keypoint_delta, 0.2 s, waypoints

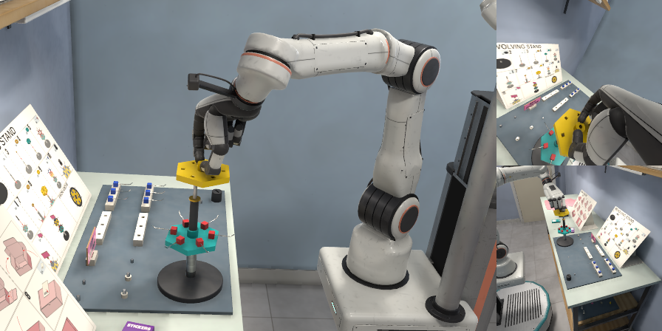R -53 438 973, -14 99 -3, -33 -1 94, 8, tips 24 45 154, 25 84 157, 9 64 89, -14 61 80, -31 59 72. Base. Camera 721, 4 40 92, 100 -9 0

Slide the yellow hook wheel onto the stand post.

R487506496496500508501500493t501510496i502490495m500500500r500500500l501500500 B500500500
